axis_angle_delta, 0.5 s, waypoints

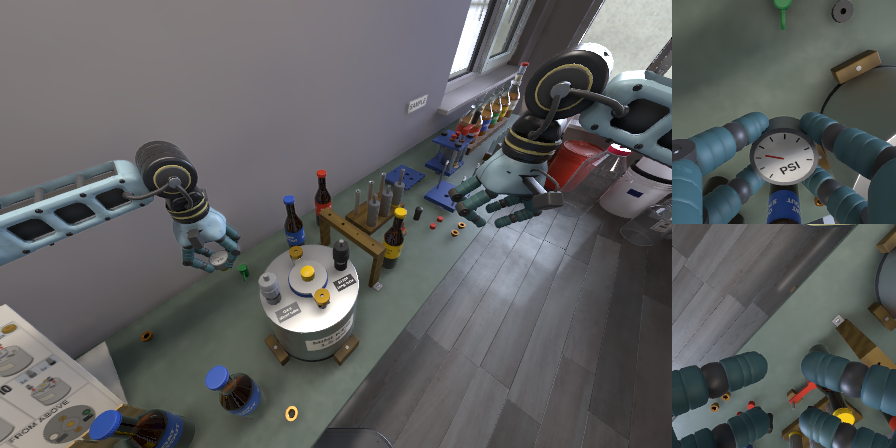R 436 -260 1071, 0 0 -100, 2 100 0, 16, tips 18 -16 109, 19 17 109, -19 16 109, -19 -16 109. L 441 249 956, 1 0 -100, 28 -96 0, 18, tips 19 17 129, 19 -17 130, -19 -18 130, -19 18 130. Base. Head 0 45. Camera 135 0 1369, 70 0 -71, 0 -100 0

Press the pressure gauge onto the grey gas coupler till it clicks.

right position: 0.0 0.0 0.0; rotation: -0.01 -1.00 0.01 0.1; gripper: 1.7; thumb: 0.0 0.0 0.0; index: 0.0 0.0 0.0; middle: 0.0 0.0 0.0; ring: 0.0 0.0 -0.1
left position: -5.7 -9.7 11.2; rotation: 0.02 0.06 -1.00 11.6; gripper: 0.3; thumb: -0.1 -2.0 -1.0; index: 0.0 3.3 -1.9; middle: 0.0 3.4 -2.0; ring: 0.0 -3.3 -1.8
base: 0.0 0.0 0.0
